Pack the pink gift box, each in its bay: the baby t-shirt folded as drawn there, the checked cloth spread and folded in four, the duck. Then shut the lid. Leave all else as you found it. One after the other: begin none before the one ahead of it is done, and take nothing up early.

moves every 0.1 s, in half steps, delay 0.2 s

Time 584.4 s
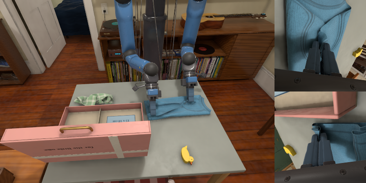C542 R516655383505577436494564576004e480629492 L569654406505576436506435424016e585629519

R500488515513500501500 L499488517515500500500
R498486515515502500506 L499488517513500501500
R498488515515502502500 L499488513513500501500
R499490513515500502500 L499490511515500502503
R500490506515498502500 L500490506517500501500
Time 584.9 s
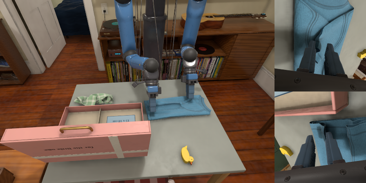C542 R515651387504583445494555583024e481629489 L569650410504583445507444417021e584630516

R499492502517500501500 L499492502517500501500
R500494500517500501500 L500494500517500501500
R501494498516500500500 L501494498515500500500
R501492496515500500500 L501492496515500500500
R500492494515500502500 L500492494515500502500
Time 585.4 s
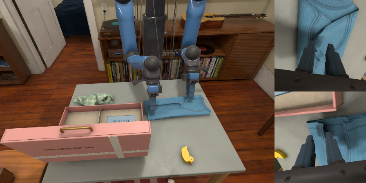C542 R515649388503591458493542590024e484627482 L569648411503591458507458410024e582630507

R500496492515500502500 L500494492515500502500
R501496489515500500500 L501496489515500500500
R501496487513500501500 L501496487515500500500
R501496487513500501500 L501496487513500501500
R501496487513500501500 L503496487511500501500
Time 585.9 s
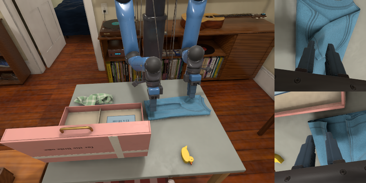C542 R515648386503596471493529595024e487624472 L569647408502596471507471405024e580629496

R501496487509500502500 L501498487511500501500
R502498491504500501500
hold
L501498502
hold
